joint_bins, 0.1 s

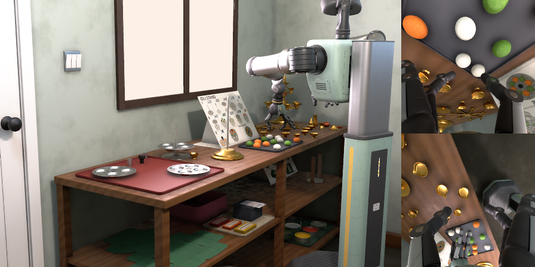R joints 126 60 -131 108 -77 14 -47, 486 -386 200, 0 0 -100, -100 0 0, 64, tips 0 -42 145, 23 99 132, 0 40 147, -23 99 132. L joints 84 -3 -98 69 -70 -10 37, 569 -115 74, 18 -13 -98, 56 83 -1, 48, tips 0 34 145, 23 -99 132, 0 -32 146, -23 -102 129. Torso joints 734. Base. Camera -1433 1884 532, 79 -58 -17, -59 -81 0

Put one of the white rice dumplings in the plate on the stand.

128 128 128 128 128 128 128 132 128 128 128 128 128 128 128 128 128 128 128 128 125 126 128 125 129 126 127 97 128 128 128 128 128 128 128 128 128 128 128 128 129 128 128 128
